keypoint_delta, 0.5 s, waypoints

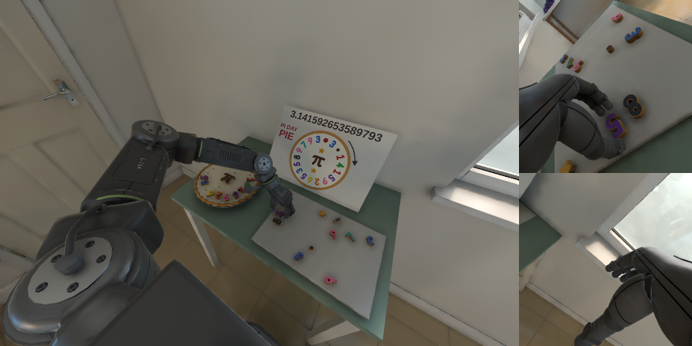R 527 259 123, 0 100 0, 57 0 82, 81, tips 13 -10 103, 18 89 104, 3 90 105, -11 90 102, -24 88 86. L 73 557 378, 0 100 0, -85 0 53, 40, tips 13 -13 104, 20 -66 105, 5 -66 105, -9 -33 55, -18 -33 50. Base. Camera 587, 0 69 72, 100 0 0

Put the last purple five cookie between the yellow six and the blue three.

R500500500 L500508500504499497494499503t500496500i500504500m500504500r500500500l500500500 B500500500
